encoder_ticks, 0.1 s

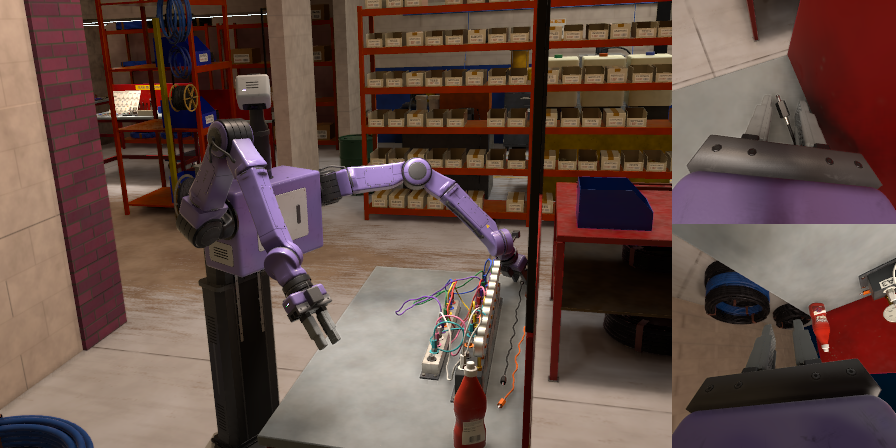R joints 153 -2 -7 120 -22 12 20, 574 -291 186, 68 -6 -73, 9 100 0, 27. L joints 106 44 12 60 -75 -53 -58, 540 669 19, 6 64 -77, 100 -9 0, 34. Torso joints 677. Base. Camera 1528 -1254 859, -66 70 -29, 73 68 -5
3792,2024,1974,3416,1795,2184,2270,27,3259,2553,2187,2735,1198,1441,1394,34,677,0,0,2048

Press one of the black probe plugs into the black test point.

3792,2024,1974,3416,1796,2184,2270,27,3258,2552,2188,2734,1199,1441,1393,34,677,0,0,2048
